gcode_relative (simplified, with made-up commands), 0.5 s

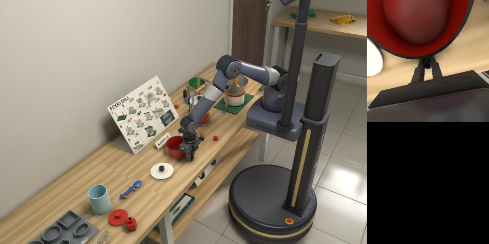R 303 506 16, 0 0 -100, -5 -100 0, 20. Base. Camera -469 1530 1182, 50 -64 -59, -81 -58 -5

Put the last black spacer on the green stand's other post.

G91 G1 X0.1 Y-0.3 Z14.0 A0.0 B0.0 C0.0 S0.1
